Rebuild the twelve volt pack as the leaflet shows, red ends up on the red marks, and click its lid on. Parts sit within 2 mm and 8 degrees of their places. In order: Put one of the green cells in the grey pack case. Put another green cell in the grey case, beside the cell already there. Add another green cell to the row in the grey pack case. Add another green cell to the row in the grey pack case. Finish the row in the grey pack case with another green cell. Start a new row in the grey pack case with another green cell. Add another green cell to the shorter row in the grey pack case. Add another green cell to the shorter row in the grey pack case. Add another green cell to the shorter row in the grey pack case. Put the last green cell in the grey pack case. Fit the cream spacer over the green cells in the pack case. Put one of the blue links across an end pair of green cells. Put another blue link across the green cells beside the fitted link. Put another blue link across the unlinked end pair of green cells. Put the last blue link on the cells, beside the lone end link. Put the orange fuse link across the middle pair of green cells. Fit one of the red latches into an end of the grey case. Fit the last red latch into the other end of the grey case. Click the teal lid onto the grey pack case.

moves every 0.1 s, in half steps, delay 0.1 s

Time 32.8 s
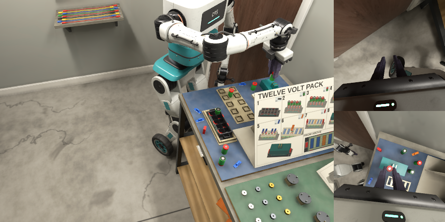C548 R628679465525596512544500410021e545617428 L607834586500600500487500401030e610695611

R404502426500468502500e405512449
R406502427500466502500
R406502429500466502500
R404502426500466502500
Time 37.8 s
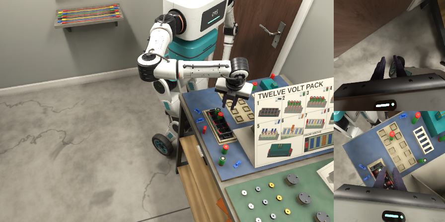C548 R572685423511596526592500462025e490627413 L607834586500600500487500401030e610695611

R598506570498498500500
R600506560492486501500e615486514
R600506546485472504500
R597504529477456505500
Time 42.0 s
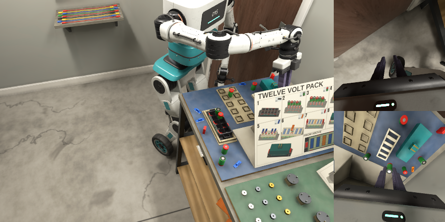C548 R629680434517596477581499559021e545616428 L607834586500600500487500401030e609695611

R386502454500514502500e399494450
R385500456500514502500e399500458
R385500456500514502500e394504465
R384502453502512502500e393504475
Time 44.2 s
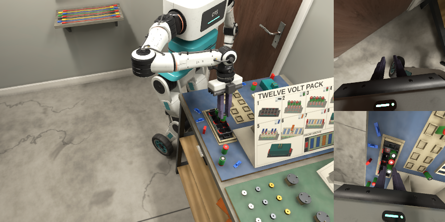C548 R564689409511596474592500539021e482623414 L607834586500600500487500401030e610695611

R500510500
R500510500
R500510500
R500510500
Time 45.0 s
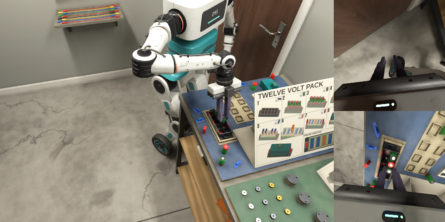C548 R564694409511596474592500539021e482624414 L607834586500600500487500401030e609695611

hold
hold
R500502500500500500510
R500502500500500500504
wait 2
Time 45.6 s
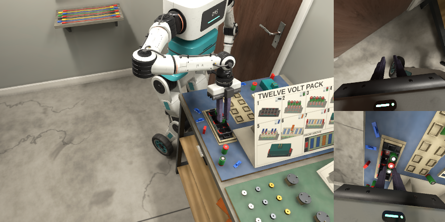C548 R564695409511596474592500539021e482624414 L607834586500600500487500401030e609695610

hold
hold
hold
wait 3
R500480500
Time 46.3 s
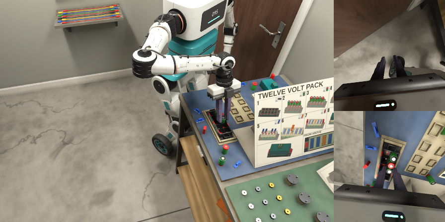C548 R564695409511596474592500539025e482624414 L607834586500600500487500401030e609695611

R506460501
R531454511500494500500
R560460519498490500507
R587476526498486500500
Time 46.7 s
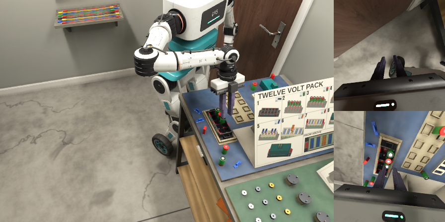C548 R568687411512596474591500541025e485622414 L607834586500600500487500401030e609695611

R604494532496482497500e598482497
R612504536496478497500e601486504
R612504536494476497500e598494509
R612504538497474495500e593500515
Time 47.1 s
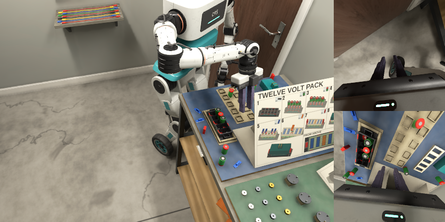C548 R591686417516595474584501554032e505618413 L607834586500600500487500401030e610695611

R612504538497472493500e586500520
R612504536495472493500
R614504536495474495500
R614504536495474495500
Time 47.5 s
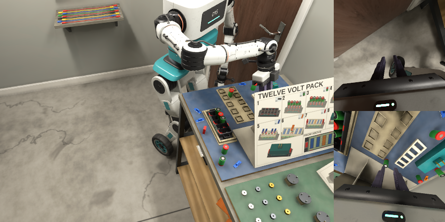C548 R615687425524594475572500569032e525618417 L607834586500600500487500401030e610695611

R614504536497474493500
R612504536497476493500
R610502533497478493500
R600504532497482493500e566510555
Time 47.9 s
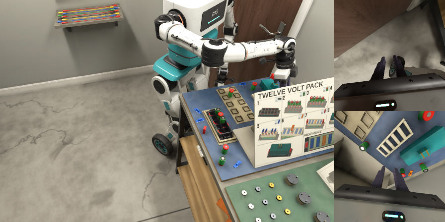C548 R640687433530593478558500581032e545621426 L607834586500600500487500401030e609695611

R587506526497486495500e562508558
R562510518499490496500
R539512510499494496500
R518508503
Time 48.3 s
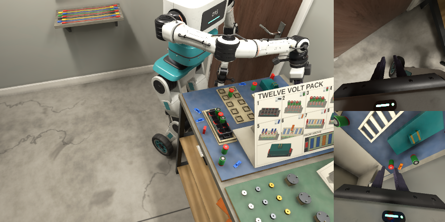C548 R656689438534592480550500586032e558624438 L607834586500600500487500401030e610695611

hold
hold
R500500498
R500502498
R500514500
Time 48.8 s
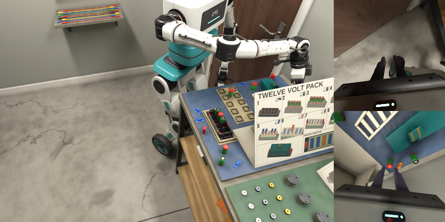C548 R658690438535591480550500587032e560625440 L607834586500600500487500401030e610695611

R500526500
R500530500
R502526500
R500516500
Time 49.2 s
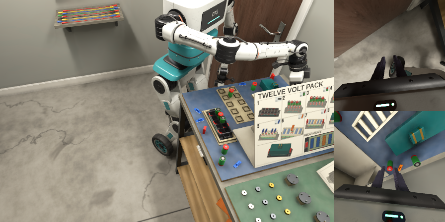C548 R658694438535591480550500587032e560627440 L607834586500600500487500401030e610695611

hold
hold
R500500500500500500468
hold
hold
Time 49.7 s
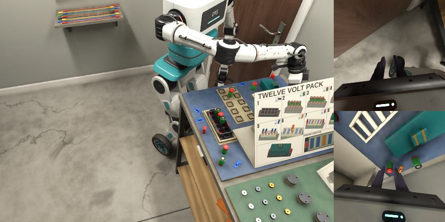C548 R658696438536591480550500587032e560629440 L607834586500600500487500401030e610695611

hold
hold
hold
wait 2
R500478500
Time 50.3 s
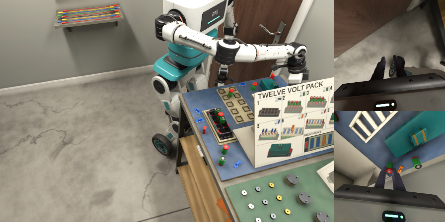C548 R658696438536591480550500587021e560628440 L607834586500600500487500401030e610695611

R496454497
R477430490500506500500
R454424481500514500500e466450468
R422448468502522500500e443458449
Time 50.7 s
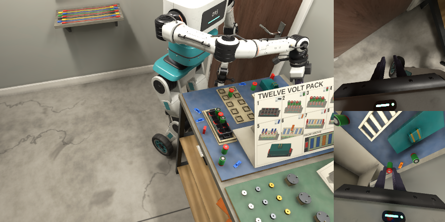C548 R654685437535591478552500585021e558624438 L607834586500600500487500401030e610695611

R393480457502526502500e423474435
R380498449500528502500e415484436
R380500451500530502500e410488443
R380498453502532502500e414488454
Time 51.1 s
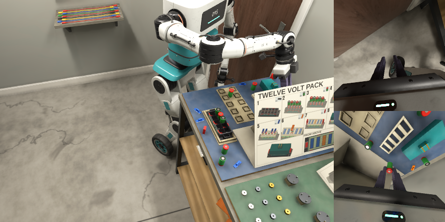C548 R632681428531591472568500574021e542617425 L607834586500600500487500401030e609695611

R378500451502534502500
R378500451502534502500
R378500451500534502500
R380500451500534502500
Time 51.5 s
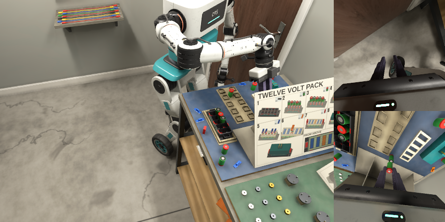C548 R606680418523591466584499555021e522616416 L607834586500600500487500401030e610695611

R380500453500532502500e405500485
R380500453502528502500e402500493
R382502453502526502500
R395512459500522502500
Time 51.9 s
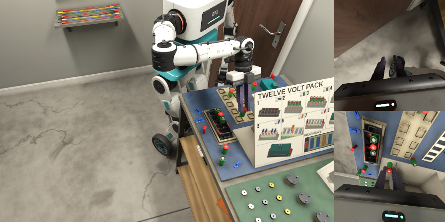C548 R580680408515591462594499535021e500616413 L607834586500600500487500401030e609695611

R416524469500516502500
R454532483
R485536494
R498524500
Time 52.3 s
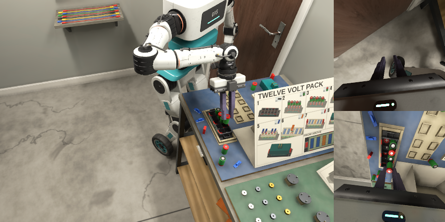C548 R565685403511591461596500527021e484621414 L607834586500600500487500401030e610695611

R500508500
hold
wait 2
R500502500
R500504500
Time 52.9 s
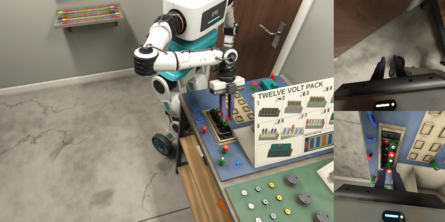C548 R565687403511591461596500527021e484622414 L607834586500600500487500401030e610695611

R500508500
R502510500
R502510500
R500510500
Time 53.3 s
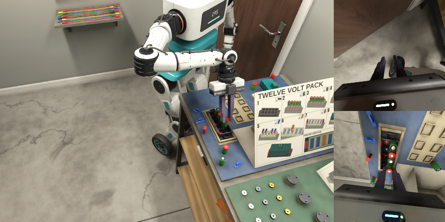C548 R565689403511591460596500526021e484622414 L607834586500600500487500401030e610695611

R498510500
R500510500
R500510500
R500510500
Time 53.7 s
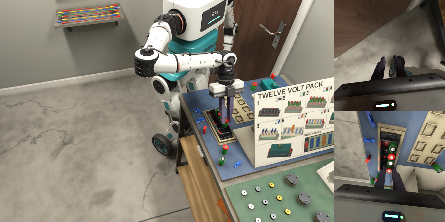C548 R565691403511591461596500527021e485623414 L607834586500600500487500401030e610695611

R500508500
R500508502
R500510502
R500510500
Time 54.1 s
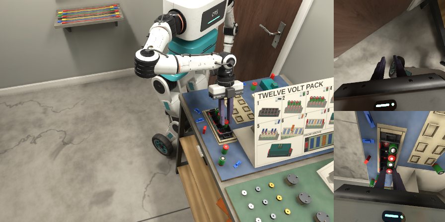C548 R565693403511591461596500526021e485624414 L607834586500600500487500401030e610695611

R500506500
hold
hold
R500502500500500500510
R500502500500500500504
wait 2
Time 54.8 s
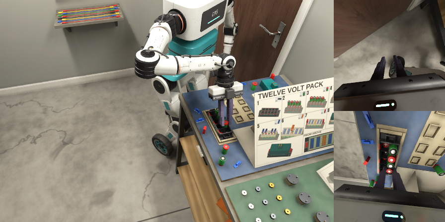C548 R565694403511591460596500526021e485624414 L607834586500600500487500401030e610695611

hold
hold
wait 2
R500478500
R504458503502504500500
